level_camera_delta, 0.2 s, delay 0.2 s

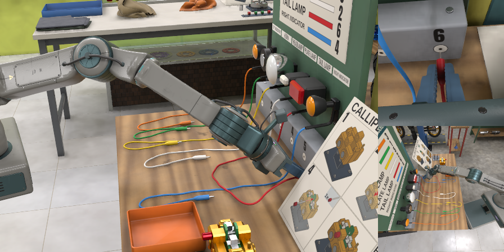R 243 591 962, 77 63 12, 17 -2 -99, 10. Camera 639, -1 43 90, 100 3 0

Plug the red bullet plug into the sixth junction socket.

R510500502500500500490
